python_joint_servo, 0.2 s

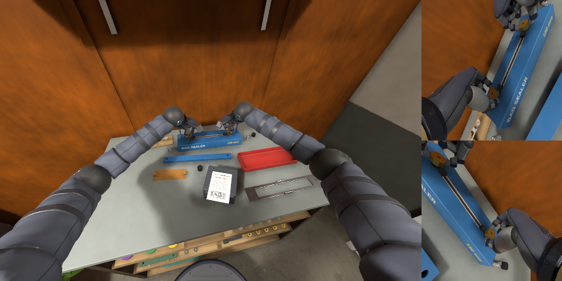R joints 70 21 -68 70 46 -62 17, 713 -96 71, 13 -15 -98, 89 46 4, 10, tips 16 30 123, 15 66 125, 7 43 71, -10 40 63, -21 39 57. L joints 61 23 -56 82 36 -71 19, 681 107 73, 12 15 -98, -91 41 -5, 12, tips 14 -27 124, 15 -65 126, 6 -43 70, -10 -40 62, -21 -40 56. Torso joints 630. Base. Head 0 43. Camera 133 -1 547, 73 0 -68, 0 -100 0
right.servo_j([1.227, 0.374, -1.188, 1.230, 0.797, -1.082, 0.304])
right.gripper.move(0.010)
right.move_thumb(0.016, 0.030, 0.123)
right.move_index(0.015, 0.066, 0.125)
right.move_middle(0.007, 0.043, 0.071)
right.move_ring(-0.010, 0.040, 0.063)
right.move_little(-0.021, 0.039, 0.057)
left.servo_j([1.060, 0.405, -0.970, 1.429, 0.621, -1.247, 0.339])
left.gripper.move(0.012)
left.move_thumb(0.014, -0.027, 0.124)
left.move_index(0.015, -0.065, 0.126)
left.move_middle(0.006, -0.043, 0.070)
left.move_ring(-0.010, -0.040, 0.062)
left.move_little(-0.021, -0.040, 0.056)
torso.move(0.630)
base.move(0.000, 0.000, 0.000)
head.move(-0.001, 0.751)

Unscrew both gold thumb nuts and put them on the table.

right.servo_j([1.226, 0.412, -1.150, 1.150, 1.147, -0.966, -0.260])
right.gripper.move(0.000)
right.move_thumb(0.016, 0.044, 0.119)
right.move_index(0.017, 0.052, 0.120)
right.move_middle(0.007, 0.043, 0.069)
right.move_ring(-0.010, 0.040, 0.060)
right.move_little(-0.020, 0.041, 0.055)
left.servo_j([1.068, 0.300, -0.982, 1.388, 0.387, -1.462, 0.701])
left.gripper.move(0.000)
left.move_thumb(0.016, -0.038, 0.121)
left.move_index(0.017, -0.053, 0.122)
left.move_middle(0.006, -0.043, 0.067)
left.move_ring(-0.010, -0.040, 0.059)
left.move_little(-0.020, -0.040, 0.054)
head.move(0.001, 0.751)
